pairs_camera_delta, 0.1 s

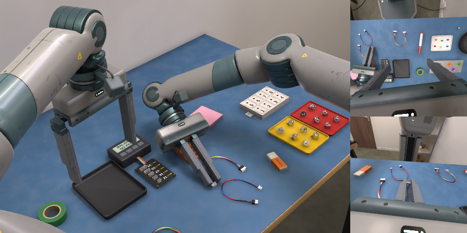R 88 150 1076, 50 78 -37, -85 36 -39, 14. L -135 73 848, 6 80 60, -66 49 -58, 128. Camera 791, -6 -80 -60

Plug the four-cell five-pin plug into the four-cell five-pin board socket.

R: position x=-1 y=-4 z=-3 grip=-14 | L: position x=+0 y=+0 z=+0 rotation rx=+0.1 ry=+0.0 rz=+0.0
